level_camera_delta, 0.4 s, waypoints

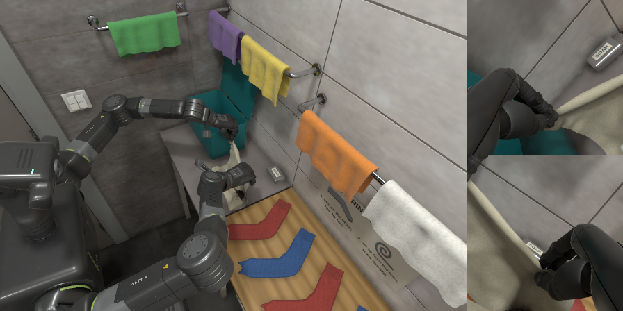R 41 802 638, 24 90 35, 75 -40 52, 0, tips 16 42 124, 20 55 125, 4 51 124, -13 48 122, -28 50 110. L -13 752 804, 11 98 16, -95 15 -26, 0, tips 13 -45 125, 23 -47 125, 5 -52 128, -13 -47 122, -27 -49 109. Base. Camera 1755, 0 73 69, 100 0 0

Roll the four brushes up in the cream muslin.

R524514508500500500500t501518493i499489496m500497498r500501500l500500500 L534525513504500496500t504478491i497511495m500511494r500500500l500499500
